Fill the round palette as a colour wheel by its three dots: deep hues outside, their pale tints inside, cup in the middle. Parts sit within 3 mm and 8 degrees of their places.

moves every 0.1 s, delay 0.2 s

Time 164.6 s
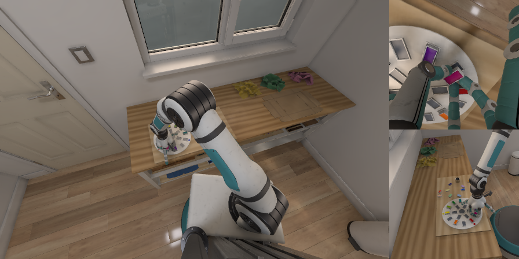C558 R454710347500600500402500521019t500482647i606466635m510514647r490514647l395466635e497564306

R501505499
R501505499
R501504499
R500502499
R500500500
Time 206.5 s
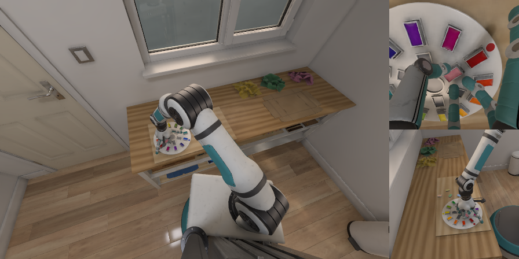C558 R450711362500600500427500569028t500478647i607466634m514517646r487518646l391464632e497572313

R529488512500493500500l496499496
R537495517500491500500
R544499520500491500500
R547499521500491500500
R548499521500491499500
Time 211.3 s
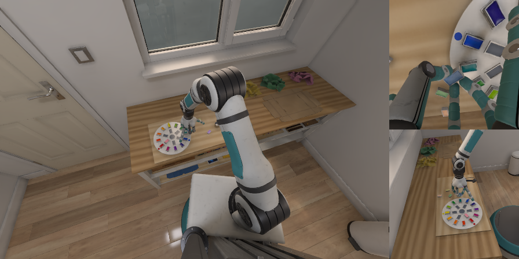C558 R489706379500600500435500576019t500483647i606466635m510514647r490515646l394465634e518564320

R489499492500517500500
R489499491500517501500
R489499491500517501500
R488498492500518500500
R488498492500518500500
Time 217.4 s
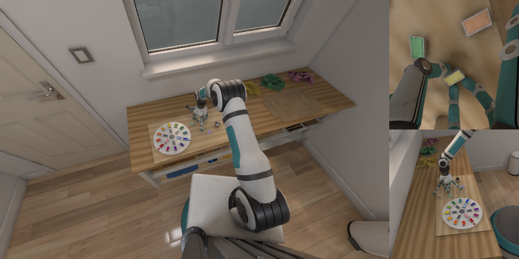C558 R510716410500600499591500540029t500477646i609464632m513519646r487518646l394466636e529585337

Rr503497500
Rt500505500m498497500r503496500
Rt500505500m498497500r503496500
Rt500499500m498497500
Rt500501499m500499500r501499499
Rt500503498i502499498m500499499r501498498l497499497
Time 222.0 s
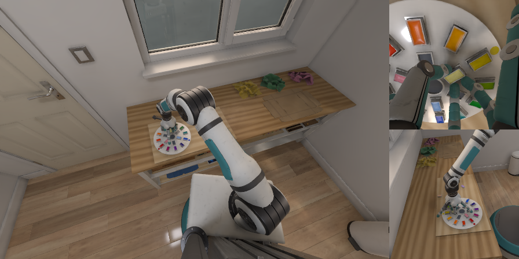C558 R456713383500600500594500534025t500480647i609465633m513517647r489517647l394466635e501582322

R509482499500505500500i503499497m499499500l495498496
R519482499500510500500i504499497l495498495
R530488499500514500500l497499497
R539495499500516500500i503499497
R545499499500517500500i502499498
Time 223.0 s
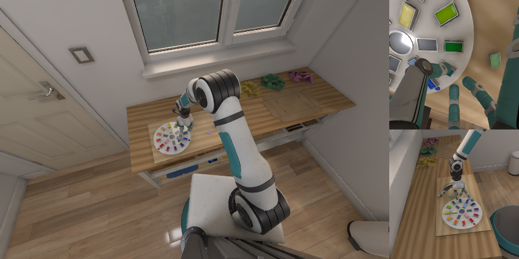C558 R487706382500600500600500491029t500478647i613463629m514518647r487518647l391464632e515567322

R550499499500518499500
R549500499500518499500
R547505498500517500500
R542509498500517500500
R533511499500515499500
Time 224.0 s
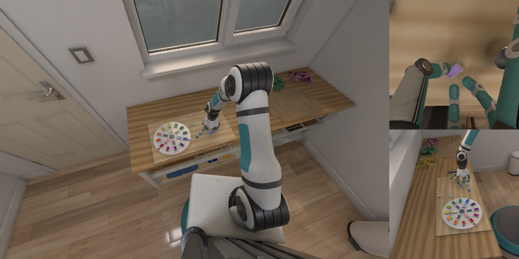C558 R527711382500600500580500440029t500478647i613463629m514518647r487518647l391464632e536564326

R501501499
R501506499
R500511499
R500511499500499500500
R501507499
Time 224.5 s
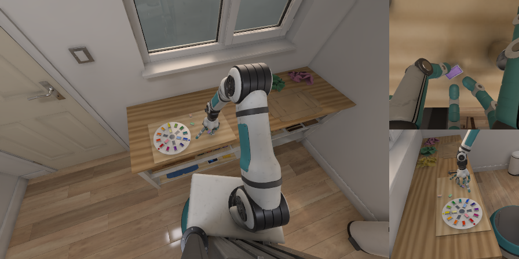C558 R527713382500600500580500440029t500478647i613463629m514518647r487518647l391464632e536565327

R501502499
R501500499
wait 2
Rt500503500m499498500r501498500l496499497
Rt500506500m497496500r503496500
Rr503496500
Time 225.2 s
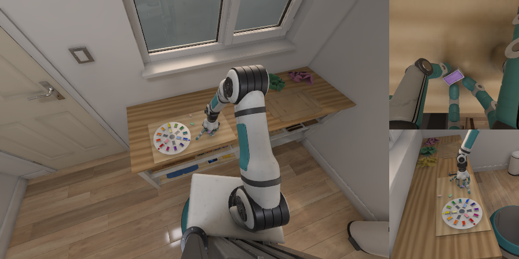C558 R527716382500600500581500441029t500478647i613463629m514518647r487518647l391464632e536567329

Rt500506500m496496500r503496500
Rt500502499m499499499r501499499
Rt500503498i498501502m499498499r501498499l502501502
R500498499i497501503l504501504
R500493499l505502504
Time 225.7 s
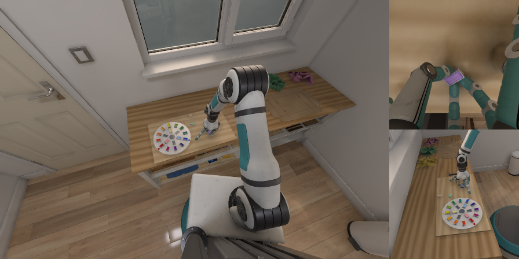C558 R527716382500600500581500441020t500483648i613463629m511515647r489515647l387463629e536567329

R500487499i497501502
R494481497500496500500
R485479493500490500500i499500501l502500501
R474481490500486500500i497501502
R466486487500484500500
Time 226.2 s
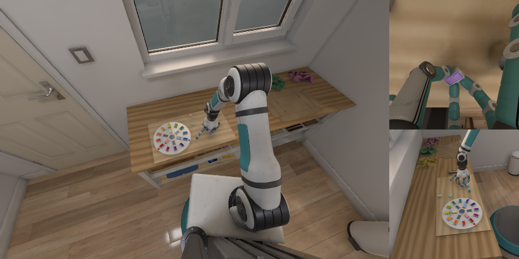C558 R526713382500600500581500441020t500483647i609465633m511515647r489515647l393465634e536564326

R461493485500483500500
R458497484500483500500
R457499484500484501500
R457499483500484501500
R457499483500483500500
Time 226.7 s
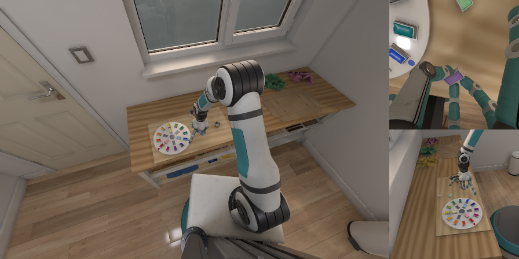C558 R506706375501600500595499470020t500483647i605466635m511515647r489515647l394465634e526559320

R457499484500483500500
R457499484500483501500
R458499483500483501500
R460501484500484501500
R464505486500484501500
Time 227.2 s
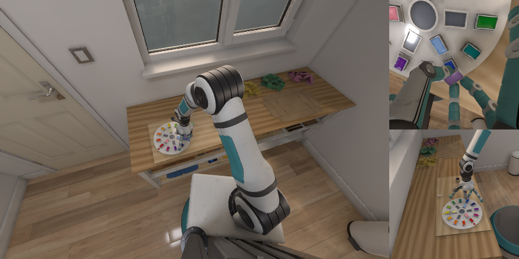C558 R482706366501600500600499502020t500483647i605466635m511515647r489515647l394465634e513560315

R473508489500486500500
R481509492500489500500
R491506496500494501500
R498501498500498501500t500502499m500497499r500498499l501501501
hold
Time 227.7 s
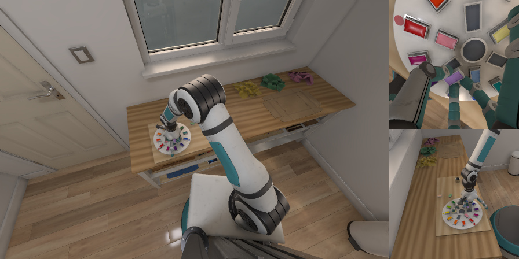C558 R465709360501600500596499527020t500483647i605466635m511515647r489515647l394465634e503565312

R501499499
hold
R501502499
R501505499
R500506499
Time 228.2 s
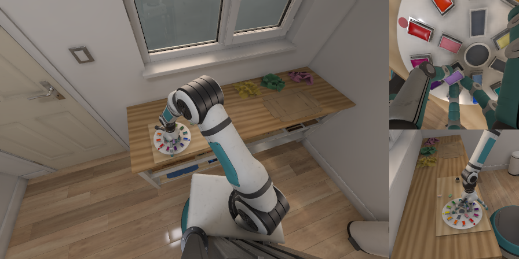C558 R464710359500600500595500531020t500483647i605466635m511515647r489515647l395466635e503565312

R500505500
R501503499
R501501499
R501500499
hold
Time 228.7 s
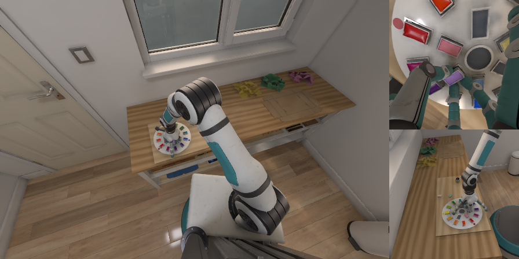C558 R464713359500600500595500531020t500483647i605466635m511514647r489515647l395466635e502568313

hold
Rt500501500m500499500r500499500
Rt500501500m500500501r500500501
Rt500499500m500501500r500501500
Rm501501500r499501500
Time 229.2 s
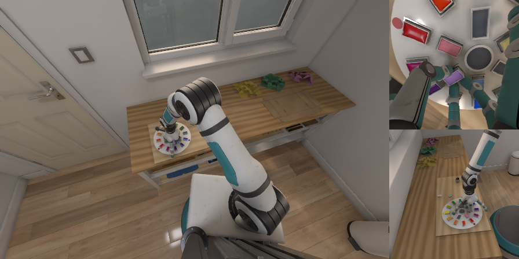C558 R464713359500600500595500531020t500482647i605466635m511514647r489515647l395466635e502568313

Rt500499499m501502500r499501499
Rt500499499m502502500r498502499
Rt500496500m503505501r498503500
R501497499t500497500m504505500
R500491499t500497500i503499498m502503500l497499498
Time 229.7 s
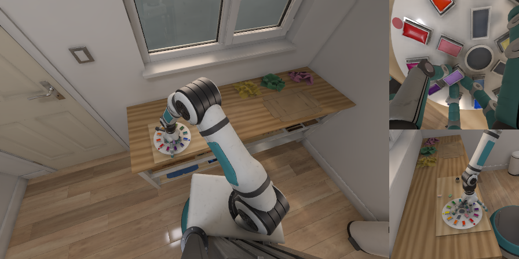C558 R464713359500600500595500531022t500481647i605466635m512514646r489516647l395466635e502568313

R501486501i505498496m500501500l495498496
R504483507500501500500i506498496l494498495
R508482515i504499496
R513488525i503499497m499499500l497499497
R516495533500501500500l498499498
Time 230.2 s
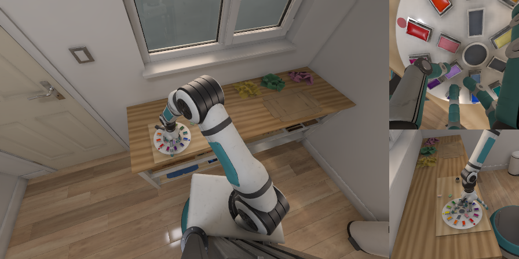C558 R464708361500600500595500530030t500477647i609464632m514519647r487518647l391465632e504565312

R519499538
R520500541500501500500
R520499543
R520499542501501500500
R521499542501501500500
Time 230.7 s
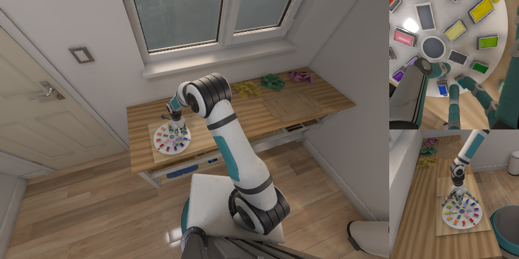C558 R473706379500600499596500529029t500477647i612464629m513518647r487518647l388463629e510569320

R521499542500501500500
R520499543500501500500
R520500542501501500500
R519504539501501500500
R517509535501501500500
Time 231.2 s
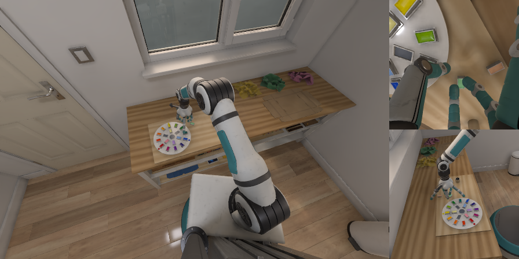C558 R483706404500600499596500527029t500477647i612464629m513518647r487518647l388463629e516580330

R514512527501501500500
R510510519
R505505509
hold
hold
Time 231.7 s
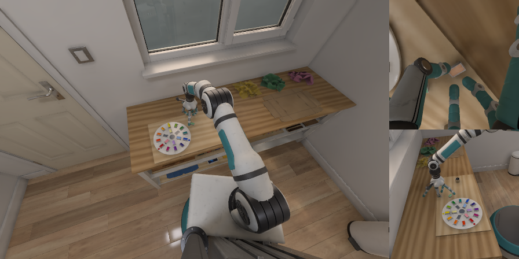C558 R491711420500600500597500525029t500477647i612464629m513518647r487518647l388463629e520596338

hold
R501506499
R501512498
R501511498500499500500
R500506498
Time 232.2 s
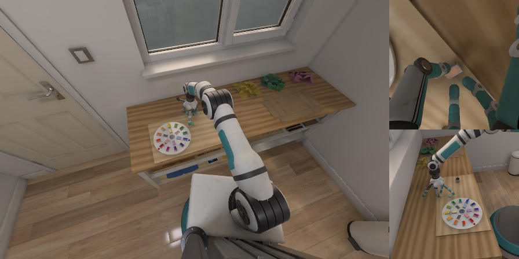C558 R492713422500600500597500525029t500477647i612464629m513518647r487518647l388463629e521598338

R500503498
hold
R501499499
hold
Rt500502500m499499500r501499500
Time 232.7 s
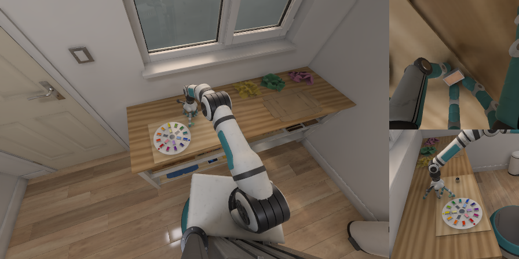C558 R492717421500600500596500526029t500477647i612464629m513518647r487518647l388463629e520600339

Rt500505500m497496500r503496500
Rt500505500
Rt500505500m497496500r503496500
Rt500505500m497496500r503495500
Rt500502499i499500501m499498499r501498499l501501501
R501498499i498501502l502501502
R501493499i497501503l503501503
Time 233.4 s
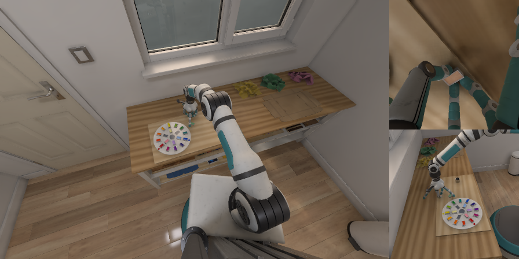C558 R492717421500600500596500526020t500482647i612464629m511514647r490515647l388463629e520600339

R500486498500499500500t500502498i497501503
R496480494500495500500i497501503l503501503
R491478489500491500500i496501503l504501504
R485481482500487500500
R479486477500484500500
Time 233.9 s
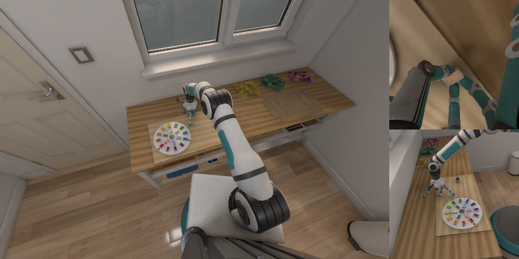C558 R491712420500600500596500529019t500482646i609465632m510514647r490514646l391464632e520596337

R476492473500483500500i499500501l499500499
R475497471499483500500
R474499471499483500500
R474499471500483500500
R474499470500483500500
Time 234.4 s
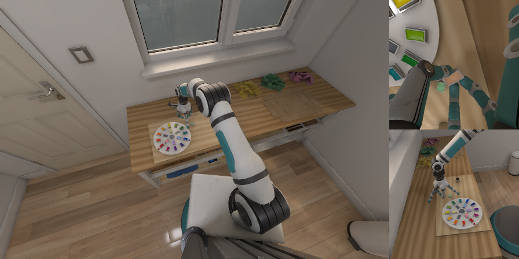C558 R479706408500600500583500556019t500482646i606465635m510514647r490514646l394465635e514585332

R474498470500483501500
R474498471500483501500
R474498471500483500500
R474499471499483500500
R474499471499483500500
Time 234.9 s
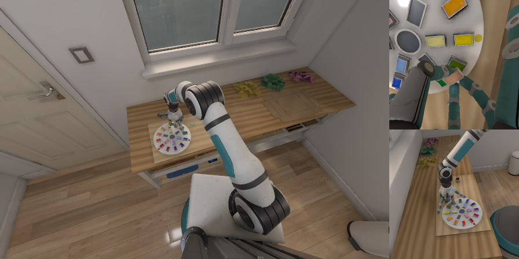C558 R464706393500600500560500580019t500482646i606465635m510514647r490514646l394466636e507579324

R476502472500483500500
R478505475500483501500
R483508481500486501500
R489509487500489500500
R495506492500493500500
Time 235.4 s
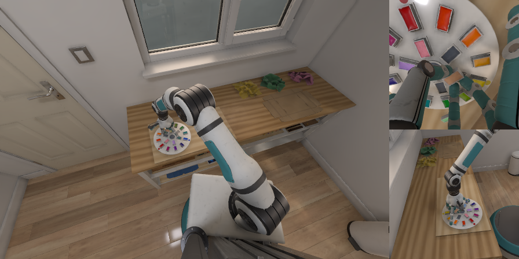C558 R450707378500600500531500595019t500482646i606465635m510514647r490514646l394466636e499577318

hold
hold
hold
R500502500500501500500
R500505500500502500500
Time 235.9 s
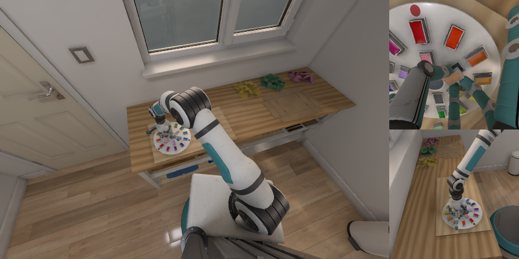C558 R447710374500600500520500598019t500482646i606465635m510514647r490514646l394466636e497578317

R500506499
R501504499500501500500
R501503499
hold
R501500499
